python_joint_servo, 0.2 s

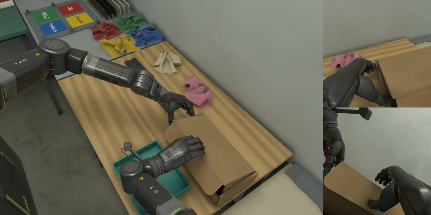R joints 76 20 -116 108 -14 -93 115, 514 -34 130, 71 -2 -71, 71 -1 71, 54, tips 15 11 124, 21 79 126, 4 80 125, -13 80 122, -28 82 109. L joints 73 38 -92 82 59 -34 69, 592 113 85, 0 -48 -88, -100 -4 2, 90, tips 19 7 125, 21 -97 126, 4 -98 125, -13 -100 122, -27 -97 106. Torso joints 379. Base. Camera 204 -342 841, 36 55 -76, 84 -54 0
right.servo_j([1.323, 0.353, -2.022, 1.881, -0.240, -1.627, 2.000])
right.gripper.move(0.054)
right.move_thumb(0.015, 0.011, 0.124)
right.move_index(0.021, 0.079, 0.126)
right.move_middle(0.004, 0.080, 0.125)
right.move_ring(-0.013, 0.080, 0.122)
right.move_little(-0.028, 0.082, 0.109)
left.servo_j([1.272, 0.666, -1.604, 1.432, 1.035, -0.590, 1.212])
left.gripper.move(0.090)
left.move_thumb(0.019, 0.007, 0.125)
left.move_index(0.021, -0.097, 0.126)
left.move_middle(0.004, -0.098, 0.125)
left.move_ring(-0.013, -0.100, 0.122)
left.move_little(-0.027, -0.097, 0.106)
torso.move(0.379)
base.move(0.000, 0.000, 0.000)

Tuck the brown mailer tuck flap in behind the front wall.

right.servo_j([1.330, 0.357, -2.007, 1.870, -0.213, -1.598, 1.991])
right.gripper.move(0.057)
right.move_thumb(0.015, 0.009, 0.124)
right.move_index(0.021, 0.082, 0.126)
right.move_middle(0.004, 0.081, 0.125)
right.move_ring(-0.013, 0.082, 0.122)
right.move_little(-0.028, 0.084, 0.109)
left.servo_j([1.251, 0.658, -1.607, 1.431, 0.980, -0.580, 1.247])
left.gripper.move(0.075)
left.move_thumb(0.016, -0.003, 0.126)
left.move_index(0.021, -0.094, 0.126)
left.move_middle(0.004, -0.097, 0.125)
left.move_little(-0.028, -0.099, 0.104)
